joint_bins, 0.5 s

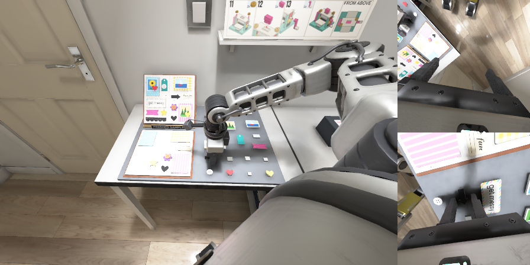R joints 87 66 -113 122 -106 69 5, 340 -269 833, 0 0 -100, 81 -59 0, 34. L joints 144 26 -112 89 -43 97 -124, 388 110 1228, 0 0 -100, 0 100 0, 110. Torso joints 413. Base. Head -35 46. Camera 106 -46 1287, 57 -40 -72, -57 -82 0

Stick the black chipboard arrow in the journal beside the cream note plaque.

131 130 130 130 131 131 127 37 128 128 128 128 128 128 128 255 128 128 128 128 128 128
